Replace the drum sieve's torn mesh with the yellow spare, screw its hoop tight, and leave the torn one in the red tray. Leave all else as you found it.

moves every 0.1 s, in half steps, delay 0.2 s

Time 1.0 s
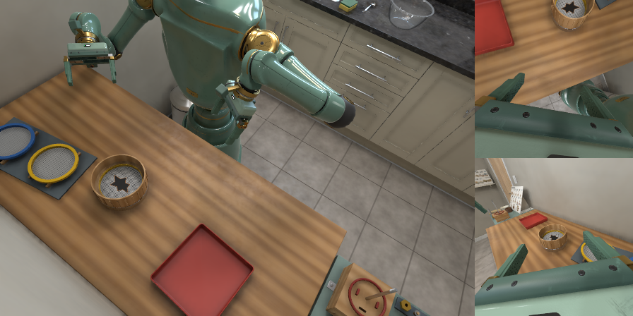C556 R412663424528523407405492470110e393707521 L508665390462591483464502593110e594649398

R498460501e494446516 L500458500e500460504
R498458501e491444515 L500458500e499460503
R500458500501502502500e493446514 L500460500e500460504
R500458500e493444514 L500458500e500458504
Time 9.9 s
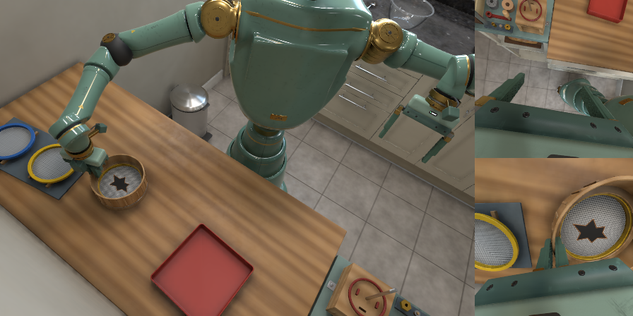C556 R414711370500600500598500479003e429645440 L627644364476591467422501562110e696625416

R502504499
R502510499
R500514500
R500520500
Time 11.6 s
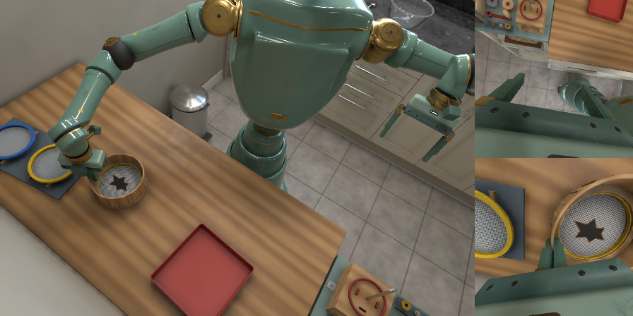C556 R414711366499600499600501502003e431646436 L628644365476591467422501562110e696625416

R532522444502408499500
R541518449500408500500
R548518456500408500500
R552516465500410500500
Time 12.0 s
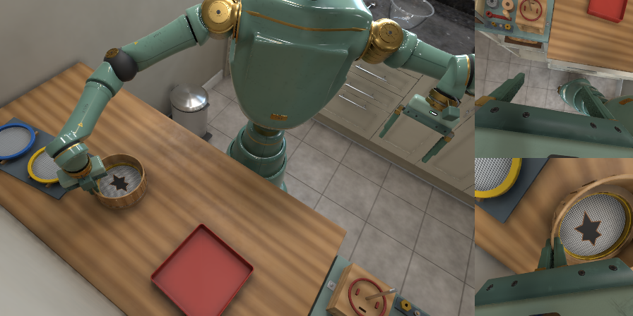C556 R417711355500600500579500561003e435646425 L627644364476591467422502562110e696626416

R557516475500410500500
R561516484500408500500
R561516494498408501500
R561516503498410501500
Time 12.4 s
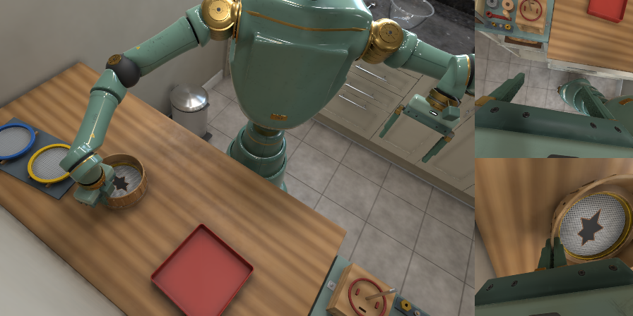C556 R429711348500600500522500598003e438646418 L627644364476591467422502562110e696625416

R559516513498408501500
R555516524498408501500
R548516533498408501500
R542516540498406501500
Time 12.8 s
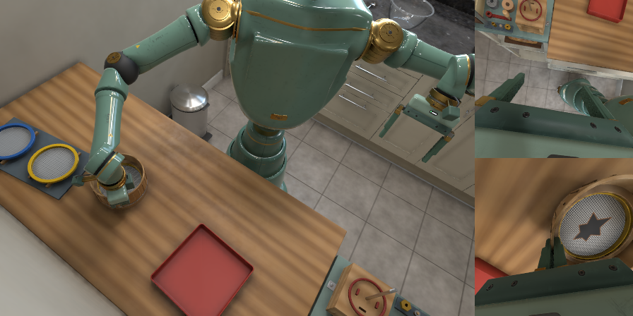C556 R442711349500600500455500589003e437644419 L627644365476591467422501562110e696625416

R533516549498406501500
R525516555498404501500
R514516560500404500500
R501516561500406500500
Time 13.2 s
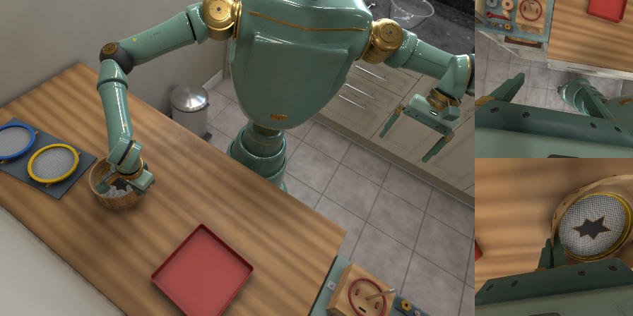C556 R452711360500600500405500532003e432641427 L627644365476591467422501562110e696625416

R490518561500408500500
R479518560500406500500
R468518556501406502500
R459518551501406502500
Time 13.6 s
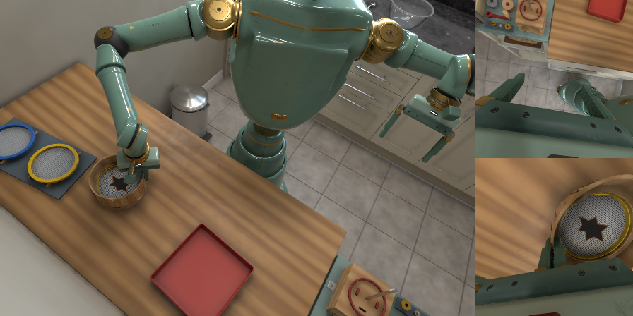C556 R452711372500600500404500471003e428637435 L628644365476591467422501562110e696625416

R450518545501406502500
R444518536501408502500
R437518526501408502500
R436518518501410502500
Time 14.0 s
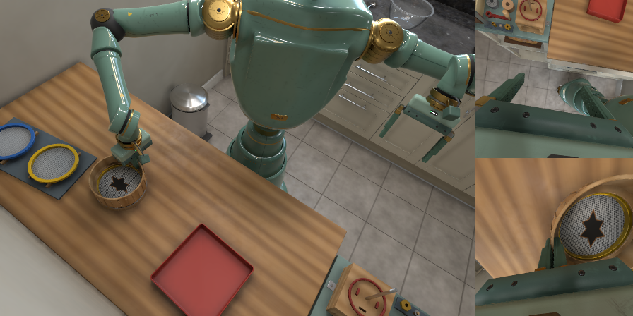C556 R444710382501600500445500416003e425630445 L628644365476591467422501562110e696625416

R441516509501420502500
R451514502501434502500
R464514499501452502500
R478512499501470502500
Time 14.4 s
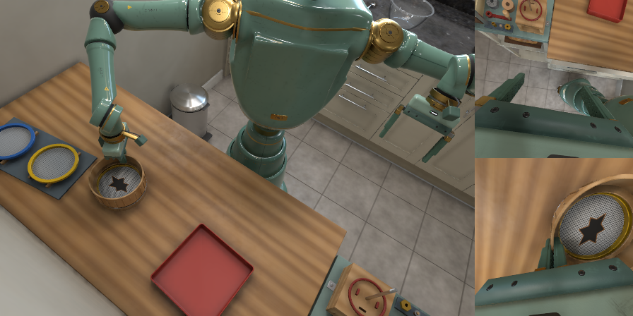C556 R432710385501600500506500400003e424626450 L627644364476591467422501562110e696625416

R487508499501486502500
R492506501
hold
hold
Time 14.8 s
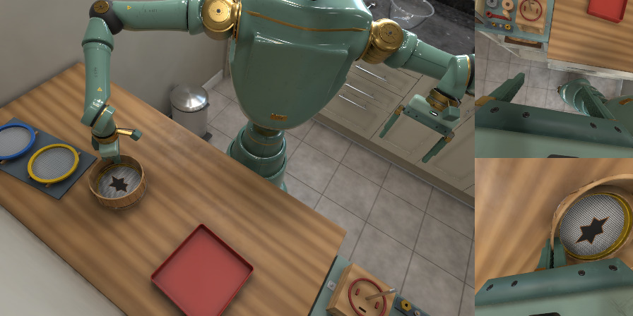C556 R429710384501600500525500403003e424626450 L627644364476591467422501562110e696625416

hold
R500500500500500500500
hold
hold
hold
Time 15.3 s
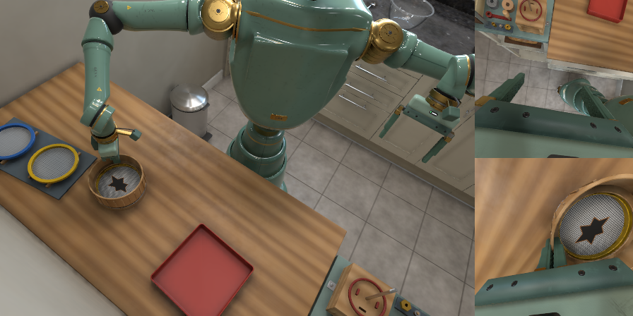C556 R428710385501600500525500403003e424626450 L627644364476591467422501562110e696625416

R500500500500500500524
hold
hold
hold
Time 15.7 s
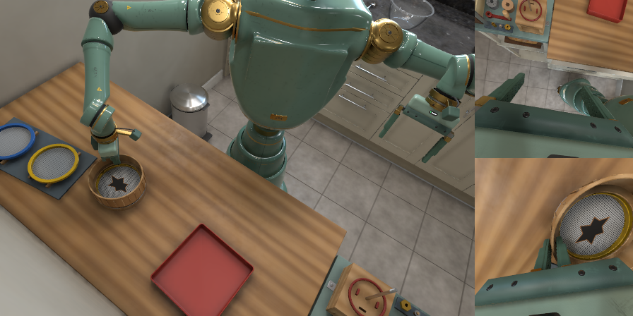C556 R428710385501600500525500403026e424626450 L627644364476591467422502562110e696625416

R503500503500506500500
R513498505498520501500
R528496505498544501500
R547496501500572500500
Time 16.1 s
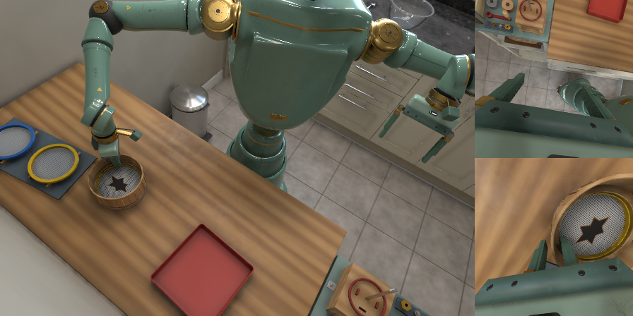C556 R429710385501600500521500402027e424626450 L627644364476591467422501562110e696625416

R560498493500592500500
R564500482500600500500
R561500470500602500500
R553498461500602500500
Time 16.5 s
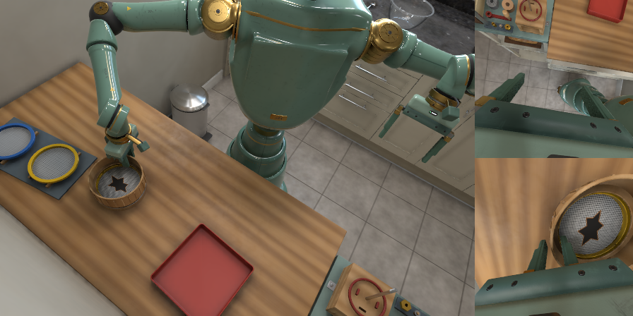C556 R440710384500600500465500406027e425627450 L627644364476591467422502562110e696625416

R544498452499602498500
R534498443499600498500
R523498439500600500500
R511498436500600500500
